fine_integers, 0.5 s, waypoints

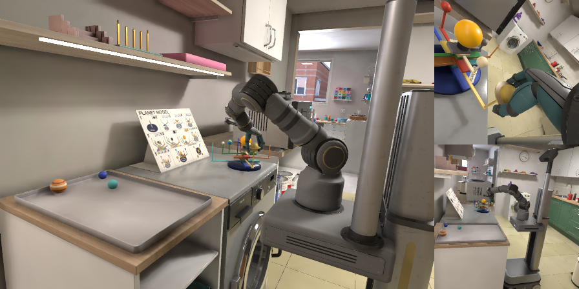R 372 -262 121, -2 -9 -100, -56 -82 9, 37, tips 12 13 105, 18 65 105, 3 60 104. Base. Camera -18 820 348, 46 -87 -18, -88 -48 5
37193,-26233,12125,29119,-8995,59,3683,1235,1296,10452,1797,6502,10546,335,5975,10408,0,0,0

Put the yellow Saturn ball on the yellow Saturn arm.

37176,-26204,12005,29118,-9000,73,4450,1205,875,10441,1815,6988,10538,330,6308,10427,1,6,1
